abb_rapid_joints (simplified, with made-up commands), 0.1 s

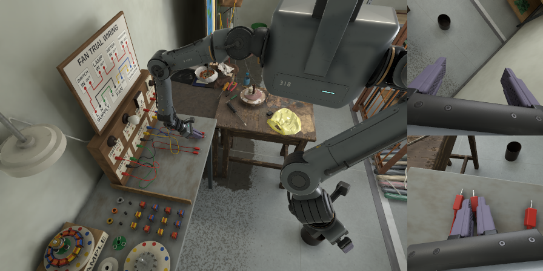R joints 26 72 -115 75 -22 40 149, -6 -462 22, -36 61 -71, 86 51 0, 13. L joints 120 -5 -140 89 -75 41 123, 457 152 387, -22 48 -85, 67 71 22, 94. Torso joints 607. Camera 771 -65 1040, -59 -28 -76, -39 92 -4
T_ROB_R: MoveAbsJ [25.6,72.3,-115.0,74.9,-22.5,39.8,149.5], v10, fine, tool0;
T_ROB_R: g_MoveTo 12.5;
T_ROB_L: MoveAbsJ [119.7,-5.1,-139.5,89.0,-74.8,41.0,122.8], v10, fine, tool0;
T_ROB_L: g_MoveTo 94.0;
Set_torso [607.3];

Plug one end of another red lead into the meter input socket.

T_ROB_R: MoveAbsJ [25.6,72.4,-115.0,75.0,-22.5,39.7,149.5], v10, fine, tool0;
T_ROB_R: g_MoveTo 0.0;
